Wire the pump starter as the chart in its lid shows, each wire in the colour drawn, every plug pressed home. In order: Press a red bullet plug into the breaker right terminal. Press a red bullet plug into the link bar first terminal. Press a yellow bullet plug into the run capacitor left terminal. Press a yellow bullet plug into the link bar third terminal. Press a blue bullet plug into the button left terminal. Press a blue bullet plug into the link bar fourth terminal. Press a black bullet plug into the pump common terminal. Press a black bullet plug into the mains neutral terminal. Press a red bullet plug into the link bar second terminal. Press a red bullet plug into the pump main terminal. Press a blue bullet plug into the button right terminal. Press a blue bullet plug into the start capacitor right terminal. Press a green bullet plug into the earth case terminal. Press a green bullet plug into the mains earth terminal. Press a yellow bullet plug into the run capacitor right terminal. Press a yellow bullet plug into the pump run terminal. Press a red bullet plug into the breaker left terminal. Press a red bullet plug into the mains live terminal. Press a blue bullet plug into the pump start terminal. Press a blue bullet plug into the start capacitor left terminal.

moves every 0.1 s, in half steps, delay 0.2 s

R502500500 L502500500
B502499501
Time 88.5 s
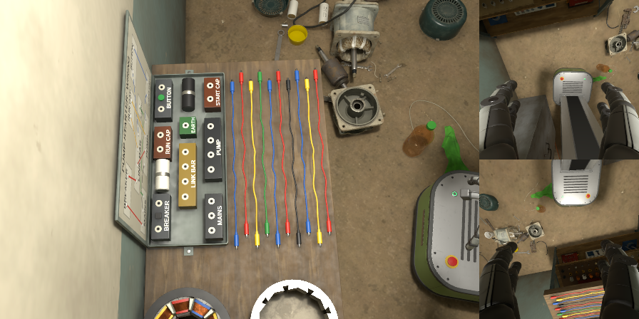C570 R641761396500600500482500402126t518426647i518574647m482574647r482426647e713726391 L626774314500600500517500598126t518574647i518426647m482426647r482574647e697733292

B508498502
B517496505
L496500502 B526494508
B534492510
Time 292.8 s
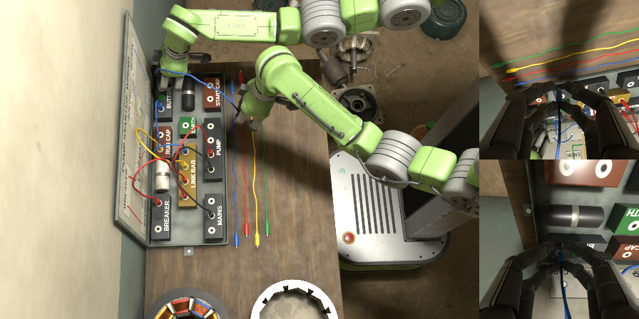C570 R446799411472596497510500400013t518486647i518514647m482513646r482491645e541738415 L498782379474596505477499403012t518514647i518486647m482492646r482509646e575749338

R520448500m500500499r500501500
R538436502m500499500
R563434503m500499500r500503500
R584442507r500502500
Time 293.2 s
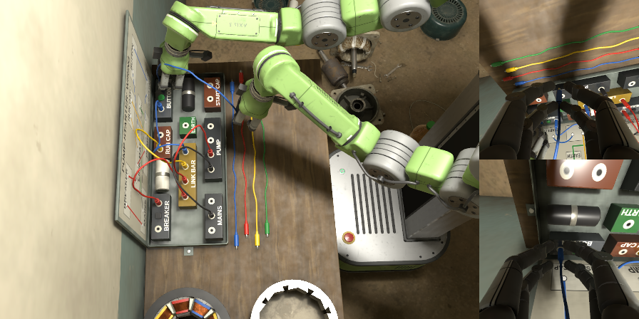C570 R448792412471596498510501401013t518486647i518514647m482515647r482483647e545740415 L497782379474597505477499403012t518514647i518486647m482492646r482509646e575749338

R604462510
R616482510499500496500
R622494511
R622496513501500494500
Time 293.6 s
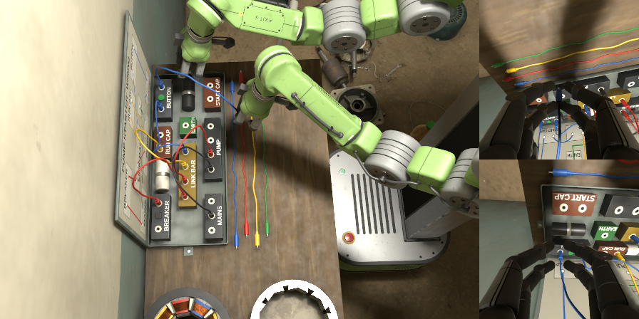C570 R466782414471596498510501400013t518486647i518514647m482515647r482485647e561747416 L498782379474596505477499403012t518514647i518486647m482492646r482509646e575749338

R614498522
R597498537 L501498506
R564502567499502496500 L500498549
R531504596 L496496595
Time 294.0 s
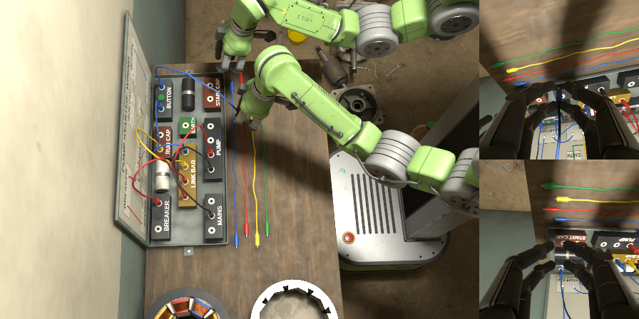C570 R493781419472596498510501401013t518486647i518514647m482515647r482486647e580753418 L498782379474596505477499403012t518514647i518486647m482492646r482509646e575749338

R508506618 L486500616502500498500
R500506616 L475504611
R501502574 L451514586
R503498525 L431526555
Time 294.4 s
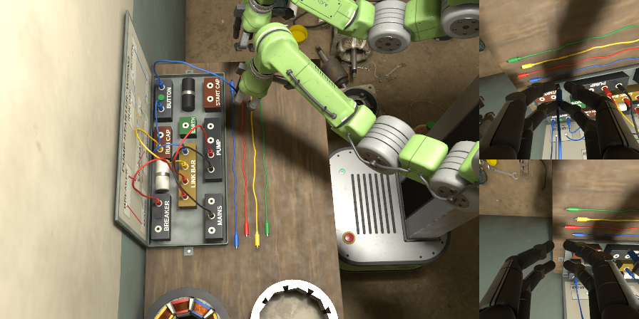C570 R496782438474596497509499400013t518486647i518514647m482515647r482486647e580752423 L496782398475597506477500403012t518514647i518486647m482492646r482509646e567744350

L429536528
L440538514
R503498496502500500500 L462532504
L484520501
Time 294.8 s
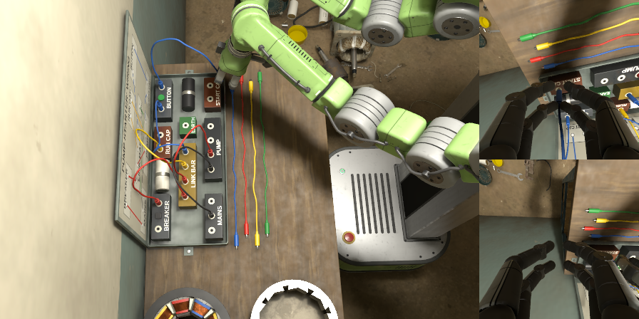C570 R496782444474597497509500400013t518486647i518514647m482515647r482486647e580752424 L482788409476597505477500403012t518514647i518486647m482492646r482509646e556736358

L496510499
hold
hold
hold
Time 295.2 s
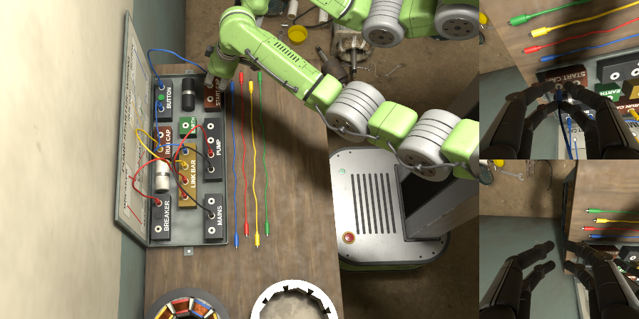C570 R496782444474597498509500400013t518486647i518514647m482515647r482486647e580752424 L478792410475597506477500403012t518514647i518486647m482492646r482509646e555735358

hold
hold
L500504498500500502500
L498508498501500504500
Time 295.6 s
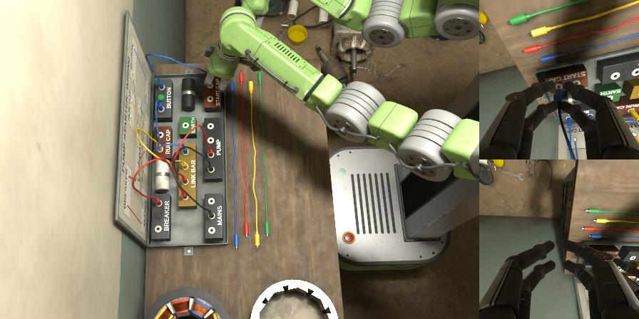C570 R496782444474597498509500400013t518486647i518514647m482515647r482486647e580752424 L478792410475597506477500403012t518514647i518486647m482492646r482509646e555735358

L500510498
L502512498
L502512498
L502510498
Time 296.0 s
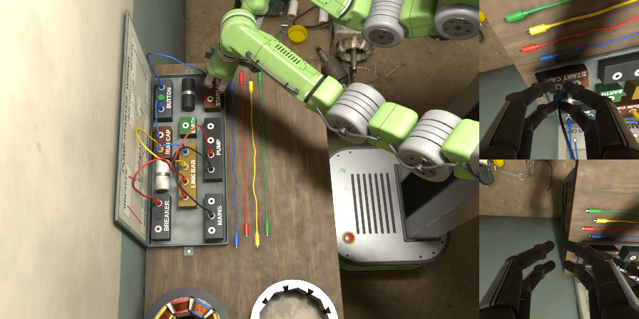C570 R496782444474597498509500400013t518486647i518514647m482515647r482486647e580752424 L478794410473596507477500403012t518514647i518486647m482492646r482509646e555736358

L507514495
L509516496
L509516496
hold
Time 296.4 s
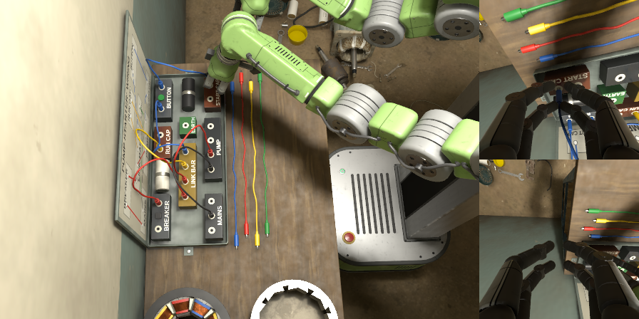C570 R496782444474597498509500400013t518486647i518514647m482515647r482486647e580752424 L478796410472596507477500403012t518514647i518486647m482492646r482509646e556737358

hold
hold
L507520495
L509528494
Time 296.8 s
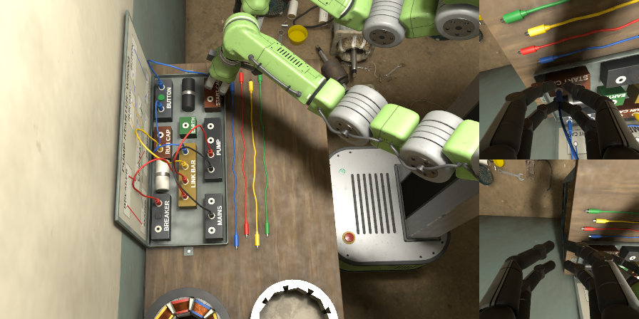C570 R496782444474597498509500400013t518486647i518514647m482515647r482486647e580752424 L478796410472596507477500403012t518514647i518486647m482492645r482510646e556738358

L510536492
L510540492
L510538492
L508532491
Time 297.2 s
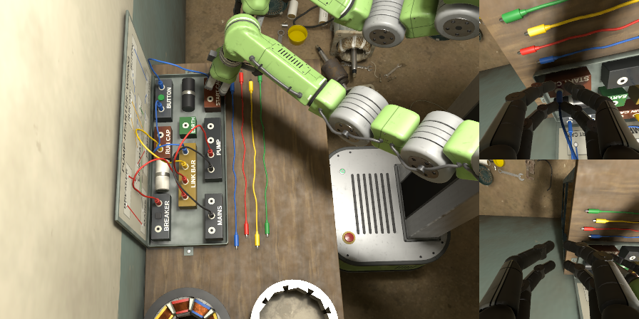C570 R497782444474597498509500400013t518486647i518514647m482515647r482486647e580752424 L478798410471595508477501403012t518514647i518486647m482493645r482510646e557739357

hold
hold
L508520493m500492502r500506501
L505508495499500496500m500491503r500507502
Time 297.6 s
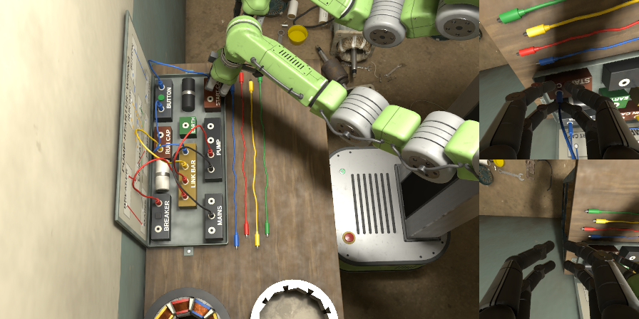C570 R497782444474597498509500400013t518486647i518514647m482515647r482486647e580752424 L478798410470595508477501403012t518514647i518486647m482492645r482510645e557739357

L505494495500500498500m500490503r500507502
L504466499502500502500m500495501r500503501
L520450494m500501500r500499500
R507496495502496498500 L539444488498500498500m500503499
